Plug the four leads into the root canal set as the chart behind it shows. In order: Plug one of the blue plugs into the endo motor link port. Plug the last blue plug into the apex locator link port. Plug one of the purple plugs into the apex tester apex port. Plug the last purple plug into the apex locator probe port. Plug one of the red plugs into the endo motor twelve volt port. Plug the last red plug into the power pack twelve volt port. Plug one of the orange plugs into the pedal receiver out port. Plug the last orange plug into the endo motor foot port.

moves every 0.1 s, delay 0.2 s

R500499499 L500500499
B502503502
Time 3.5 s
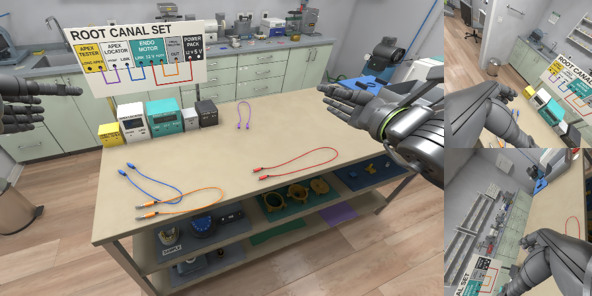C541 R554546345426493567560538571081t513490603i518589604m503589605r489590602l476588586e620585263 L436538319534547581592468479081t513510603i518411604m503411605r489410602l476412586e393503224 E493541

B507510506
B514520511
L494501501 B521529516
B527538521
B531545525
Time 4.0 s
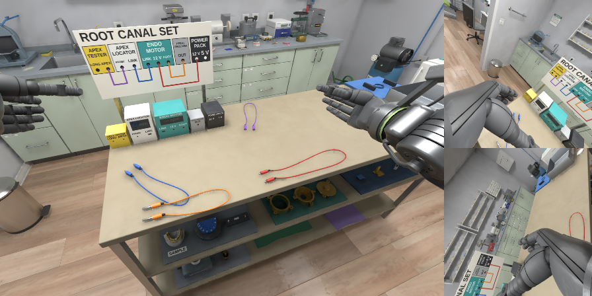C541 R553546345426493567560538571081t513490603i518589604m503589605r489590602l476588586e618584265 L436537319534547581593468479081t513510603i518411604m503411605r489410602l476412586e391503225 E493541

B534549527
B536552528
B537553529
B535551528
B533547526
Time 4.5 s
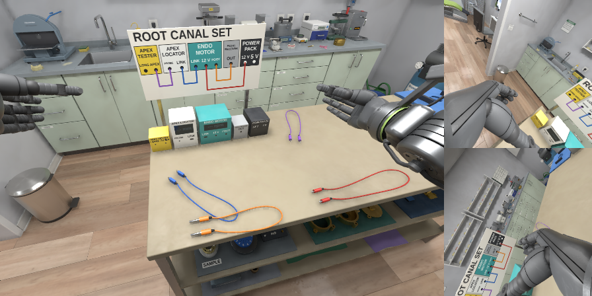C541 R554546345426493567560538571081t513490603i518589604m503589605r489590602l476588586e624585260 L437538319534547581592468479081t513510603i518411604m503411605r489410602l476412586e396503224 E493541

B529542524
B524535520
B518526514
B512516509
B505507504
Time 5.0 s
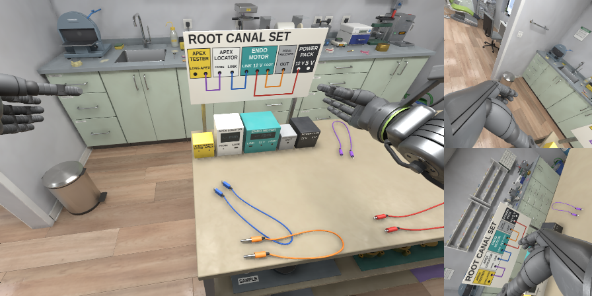C541 R554546345426494567560538570081t513490603i518589604m503589605r489590602l476588586e623585261 L437538318535547581592467479081t513510603i518411604m503411605r489410602l476412586e396503223 E493541

hold
hold
hold
R498500500
hold
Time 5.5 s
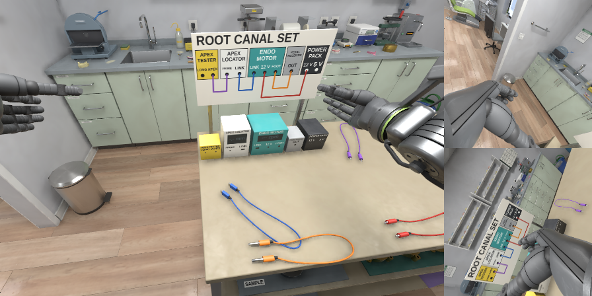C541 R554546345426493567560538571081t513490603i518589604m503589605r489590602l476588586e620585264 L436537319534547581592468479081t513510603i518411604m503411605r489410602l476412586e392503225 E493541

hold
hold
hold
Rm500499500
Ri498500500m500487500r500493501l500499501
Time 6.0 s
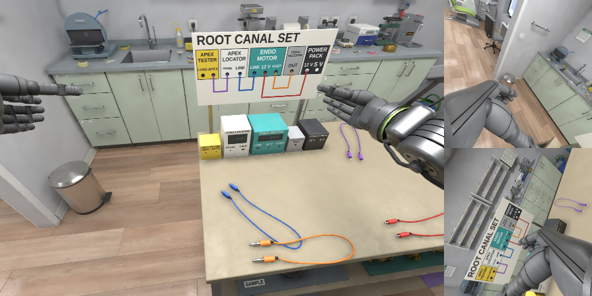C541 R554546345426493567560538571081t513490603i518589604m503589605r489590602l476588586e620585263 L437538319535547581592468479081t513510603i518411604m503411605r489410602l476412586e393503224 E493541

Ri497500500m500460488r500468497l501483506
Ri496500500m501453471r501447476l505456499
Ri497500500m502464460r502454458l506447476
Rm502484469r501476461l504464460
Ri499500500r500496477l501488466
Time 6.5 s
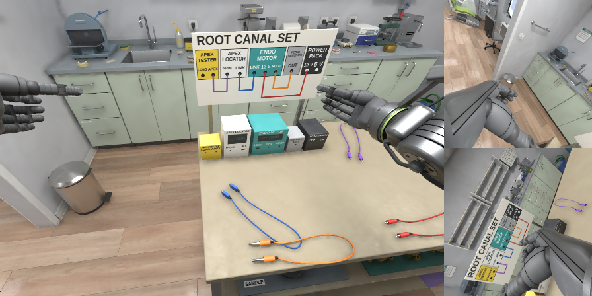C541 R554546345426493567560538571063t513490603i514589604m504541579r491538581l481545585e620585263 L437538319535547581592468479081t513510603i518411604m503411605r489410602l476412586e393503224 E493541

Rm500499495r500499494l500501485
Rr501500498l501500497
Rm500500499r501500498l501500498
R497501499499498501500r500501497
R493504500497496504500
R487508500494493507500r500500498
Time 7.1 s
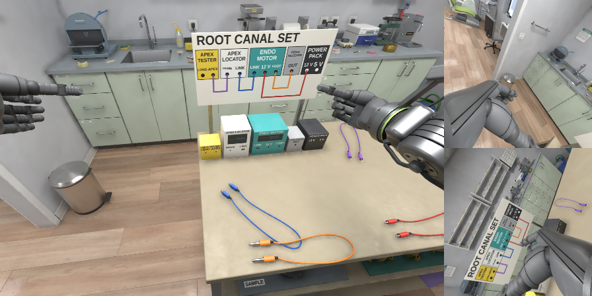C541 R554547345426493566560538571061t513489603i513589604m505537563r492534557l482533551e620585263 L437538319535547581592468479081t513510603i518411604m503411605r489410602l476412586e393503224 E493541

R480511500490489511500
R473513500487486514500
R467515499484483518500e495502511
R461515496481480522500e494502512
R457514494477477526500e493502514
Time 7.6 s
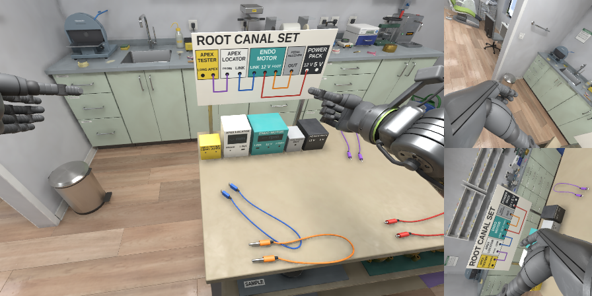C541 R545551345418489556541556572061t513489603i513589604m505537563r492534556l482533550e618586266 L437538319534547581592468479081t513510603i518411604m503411605r489410602l476412586e393503224 E493541

R453511491474475530500e492502516
R451507489470474533500e491502519
R451501488466474536500e490501521
R452495488462475539500e488499523
R455490491458476541500e486498525
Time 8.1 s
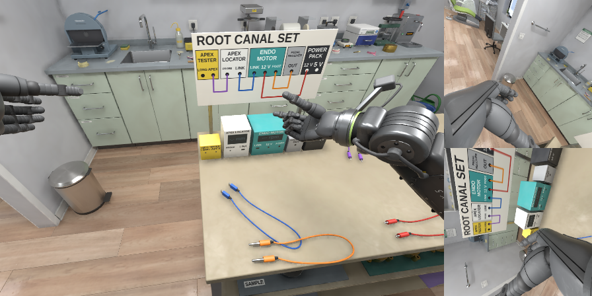C541 R526555341411469534488587549061t513489603i513589604m505537563r492534556l482533550e615587273 L437538319534547581592468479081t513510603i518411604m503411605r489410602l476412586e393503224 E493541

R459486496454478542500e485496526
R463484504449481542500e484494528
R467484513444484541500e483492529
R468487523438488539500e481489531
R467493530430490537500e479485532
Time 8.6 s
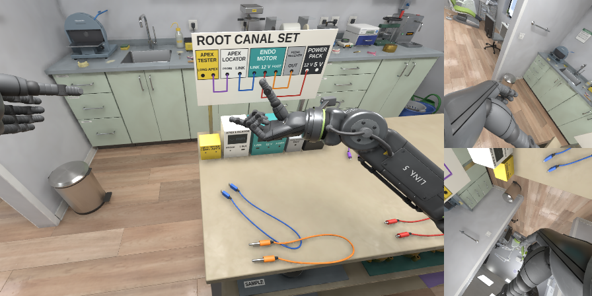C541 R509549341428443540433571480061t513489603i513589604m505537563r492534556l482533550e609585284 L437538319534547581592468480081t513510603i518411604m503411605r489410602l476412586e393503224 E493541

R461501535420492535500e475481535
R451512533407493532500e471474538
R440525523396494528500
R434536507391496523500
R435544491393500517500e463455535
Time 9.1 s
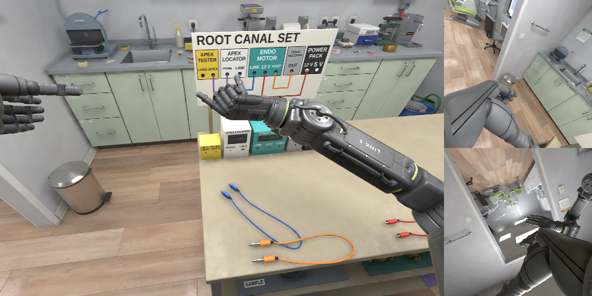C541 R492551355442487580424475441061t513489603i513589604m505537563r492534556l482533550e598577298 L437538319534547581592468480081t513510603i518411604m503411605r489410602l476412586e393503224 E493541

R443549479399506512500e464450530
R456552474407514507500e465448525
R471554473415523503500e467447518
R487556476423531499500e467448514
R502554480432539496500e469446509
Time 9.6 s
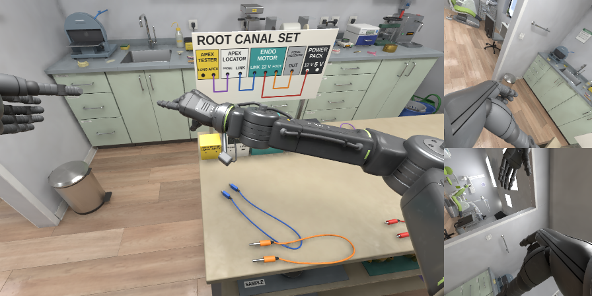C541 R471571349441567544433428520061t513489603i513589604m505537563r492534556l482533550e584559310 L437537319534547581592468480081t513510603i518411604m503411605r489410602l476412586e394502224 E493541

R517552486443545493500e471446504
R530546491453550491500e472447500
R540539497464553490500e474451497
R548530501473554490500e476455495
R553522503482553490500e478459493
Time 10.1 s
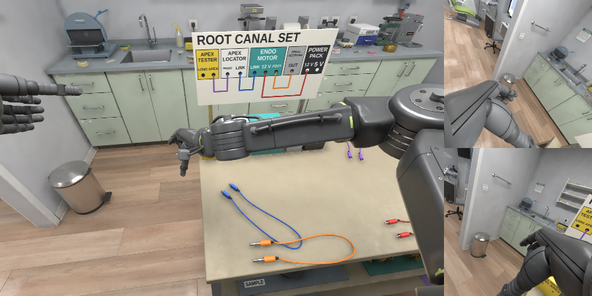C541 R476596341458591499477490597061t513489603i513589604m505537563r492534556l482533550e573539312 L437537319535547581592468480081t513510603i518411604m503411605r489410602l476412586e394502224 E493541

R554515504489550490500e479463492
R553508504494546491500e481468491
R549502504498540492500e484473491
R543498503501534493500e486478492
R535497502502527494500e488483493
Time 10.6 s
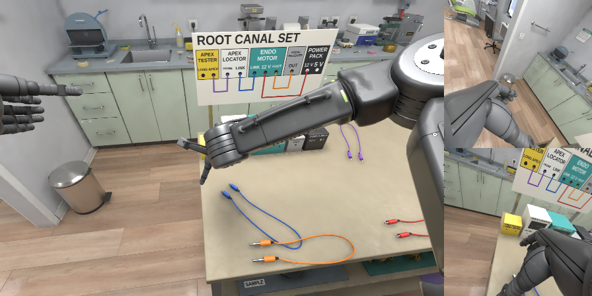C541 R498603344471595508544506590061t513489603i513589604m505537563r492534556l482533550e567525309 L437538319535547581592468479081t513510603i518411604m503411605r489410602l476412586e394502224 E493541

R526496501502520495500e490488495
R516497500502512496500e493492497
R508498499501506498500
hold
hold
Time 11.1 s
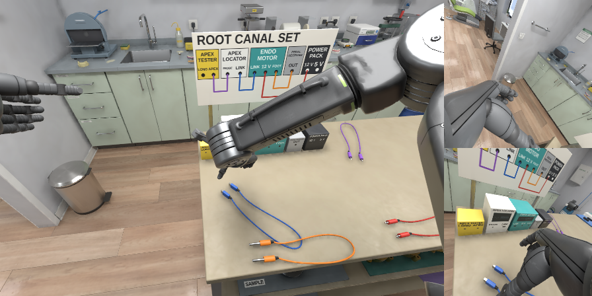C541 R508602345480597517567501574061t513489603i513589604m505537563r492534556l482533550e564519306 L437537319535547581592468479081t513510603i518411604m503411605r489410602l476412586e394502224 E493541

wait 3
R501499499
hold
hold
R501512499t500505501i500495501
R501526499t500509500i500490499
R501544500t500511496i500489496
R501556501t500513489i500488489e484534517
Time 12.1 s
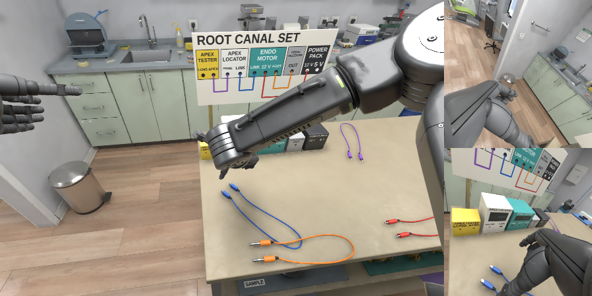C541 R509605345481597517568500574053t513494604i513583605m505537563r492534556l482533550e563521308 L437538319535547581592468479081t513510603i518411604m503411605r489410602l476412586e394502224 E493541

R500558502501500500500t500512487i500489488e482537517
R498554503t500511490i500490491e481535514
R497546503t500503499i500499500e484534512
R497537503t500512498i501489496m500500498r500500498l500500498e491531509
R498523502t500501499i500497499m500500499r500499500l500499500e496524506
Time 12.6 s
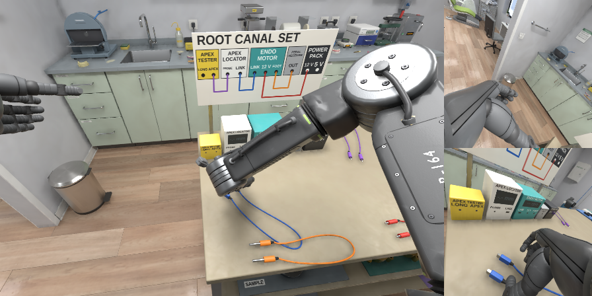C541 R508629346481597518568500574028t513511592i513567593m505537562r492534555l482533550e556535314 L437538319535547581592468479081t513510603i518411604m503411605r489410602l476412586e394503224 E493541

Ri500500498m500500501r500500501l500500501
R500503500t501498499i500503501m500500501r500500501l500500501
hold
Ri500499500
Rt500501500
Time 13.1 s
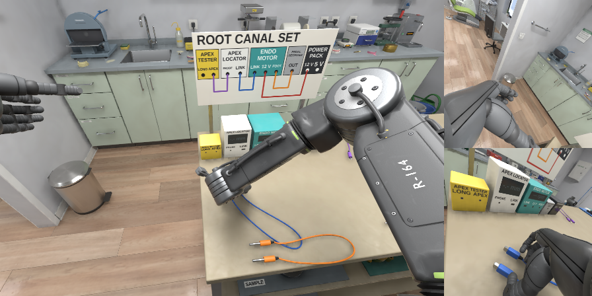C541 R508633347481597518568500574023t514514590i514564591m505537562r492534556l482533550e555541315 L437537319535547581592468479081t513510603i518411604m503411605r489410602l476412586e394502224 E493541

R500501499501500501500t500504500i500495500
R500503497503500503500
R499506496505499506500t500504500i501495500
R499507495507499508500i501495500e508513502
R499507496507500508500t500502500e511516502
R499506497507500508500t500502500e512519502
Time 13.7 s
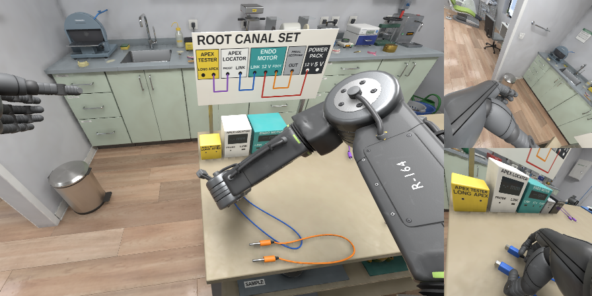C541 R507635346476595522567500574016t514519591i514558591m505537562r492534556l482533550e556543316 L437537319535547581592468479081t513510603i518411604m503411605r489410602l476412586e394502224 E493541

R498506498506500506500t501503500e510519502
R498508499504500504500t501502500e507518501
R497509500t500502499i500496499m500500499r500500499l500500499e504518501 Le499501502
R497509501t500501500i499500500m499500500r500500499l501500500e503517501
R498506501501500501500t500503499i500497499m500500499l500500499e502512501
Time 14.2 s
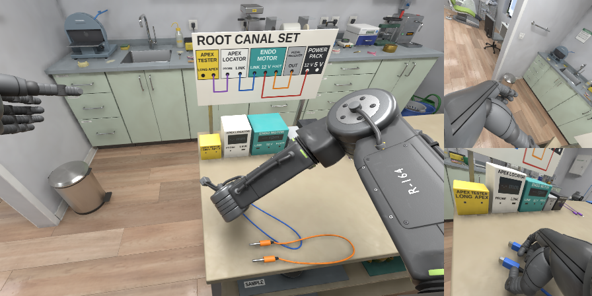C541 R505638346469591529567500574010t514523590i515554591m505537562r492534555l482533550e560550316 L437537319535547581592468479081t513510603i518411604m503411605r489410602l476412586e394503224 E493541

R500504500t500501500i500502500m500500501r500500501l500500501e503509500
Re502503500
R501501499i500502501
Rt500504501i500496501
hold
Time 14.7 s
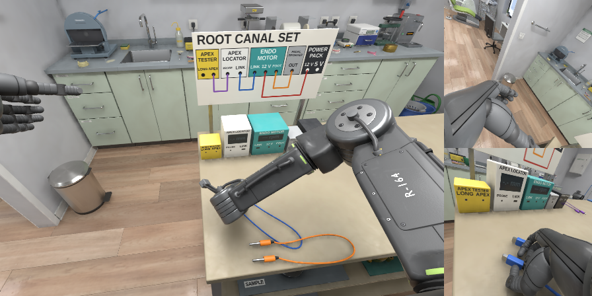C541 R505639347468590529567500574009t514524590i515555592m505537563r492534556l482533551e561554317 L437537319535547581592468479081t513510603i518411604m503411605r489410602l476412586e393503224 E493541

Rt500504500i500495500
Ri501494500
Ri501494500
Rt500501500i501494500
Rt500498500i500499499
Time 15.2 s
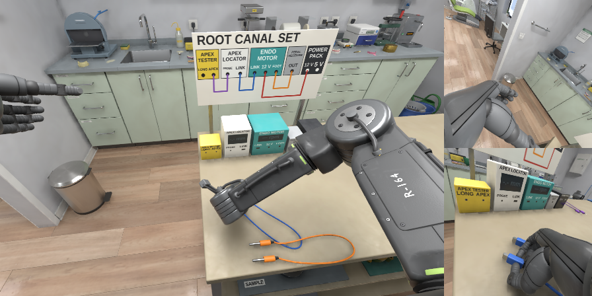C541 R505640347468590529567500574001t514528591i516547593m505537563r492534556l482533551e561554317 L437538319535547581592468479081t513510603i518411604m503411605r489410602l476412586e393503224 E493541

Rt501504498i501496497m500500499r500500498l500500499
Rt501509495i501492494m500500497l501500498
Rt502512494i502490494r500500497
Rt501510495m500500497l501500498
Rt501512495i502489494m500500497r500500498l501500498
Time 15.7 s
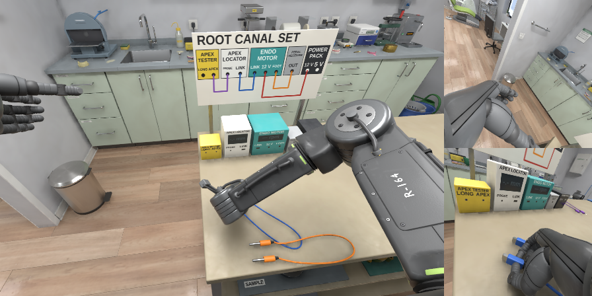C541 R505640347468590529567500574000t515528590i516546591m505537560r492534554l482533549e561554317 L437538319535547581592468479081t513510603i518411604m503411605r489410602l476412586e393503224 E493541

Rt501512494r500500498
Rm500500497r500500498l500500498
Rr500500498l500500498
hold
Rm500500498r500500498l500500498
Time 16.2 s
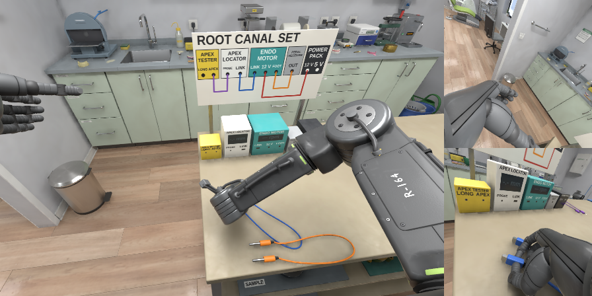C541 R505640347468590529567500574000t514529590i517546592m505537556r492533550l483533546e561554317 L437538319535547581592468479081t513510603i518411604m503411605r489410602l476412586e393503224 E493541

R500498498
R498497496
R495496493499500500500i501489493m500501498r500501498l500501499
R492496490
R491498488
R491501489
R493503491t502507497i502493496r500501500
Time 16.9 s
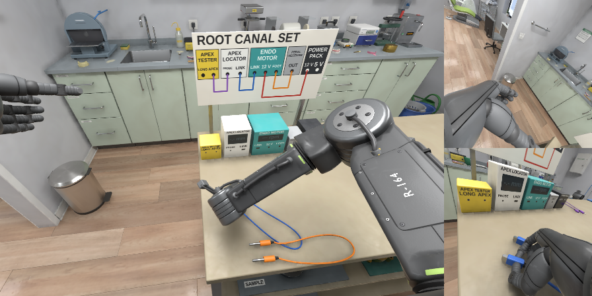C541 R503639344468590528567500574000t514529590i516546592m505538553r492534548l482534544e559554317 L437538319535547581592468479081t513510603i518411604m503411605r489410602l476412586e393503224 E493541

Rt500501500i500499500r500500501
R499501497t500499500i500501500r500499500
Rt500498500i499502500r500499500
Rt500498499i499502499
Rt500497500i499502500
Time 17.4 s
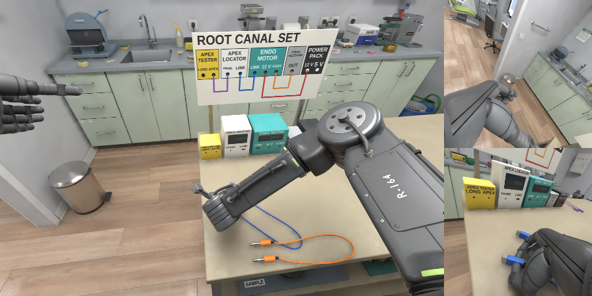C541 R501640342468590528567500574002t514528590i516547593m505538553r492534548l482534544e557555317 L437538319535547581592468479081t513510603i518411604m503411605r489410602l476412586e393503224 E493541

Rt500494501i499508500m500499503r500500501l500500501
Rt500496501i499507500m500500505r500500503l500498502
Rt500499500m500500505r500499503l500499504
Rm500500505r499501504
R501498499m500500504r499500504l501500502
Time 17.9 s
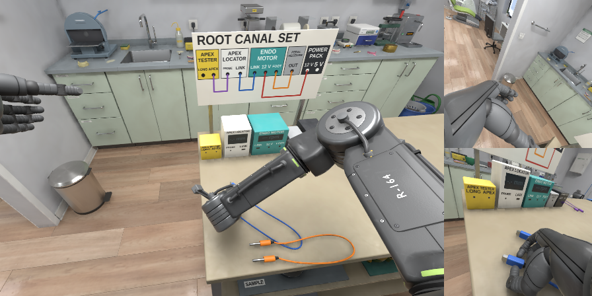C541 R501640342468590528567500574011t514523591i514555592m505537557r492533550l482533546e557555317 L437538319535547581592468479081t513510603i518411604m503411605r489410602l476412586e393503224 E493541

R500494499499500499500m500499504l500500501
R501490500498500497500t500495500i500504499r500500502l500500501
R502489500496500495500t499491500i499508499l500500501
R503490501494500493500r500500501l500500501
R503491501493500493500t500495500r500500501l500500502
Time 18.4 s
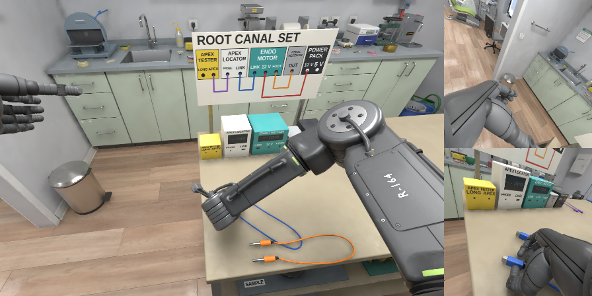C541 R501637342471592527567500574015t514520590i514559591m505536562r492534554l482533548e557553317 L437538319535547581592468479081t513510603i518411604m503411605r489410602l476412586e393503224 E493541

R504492502493500493500
R505494501494500494500e495488499
R505496501496500495500e494489499
hold
hold
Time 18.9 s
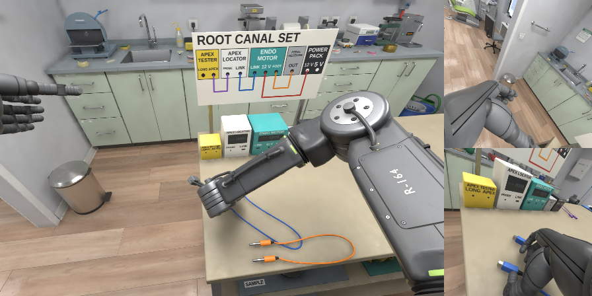C541 R503635343480596518567500574022t514515590i513564591m505536562r492534555l482533550e556548316 L437537319535547581592468479081t513510603i518411604m503411605r489410602l476412586e393503224 E493541

hold
hold
R500503501500497500500
R499506503499494500500
R498508503499493500500
